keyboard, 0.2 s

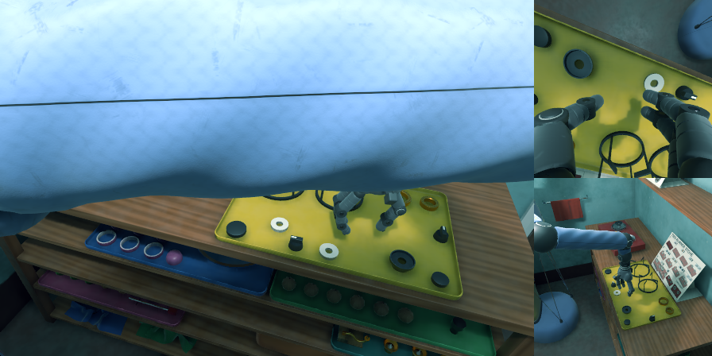R 254 591 600, -2 100 0, -100 -2 -1, 63, tips 0 -44 176, 15 42 178, -15 42 178. Base. Camera 677, 3 61 79, 100 -5 0

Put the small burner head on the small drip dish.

> d40 f11 s22
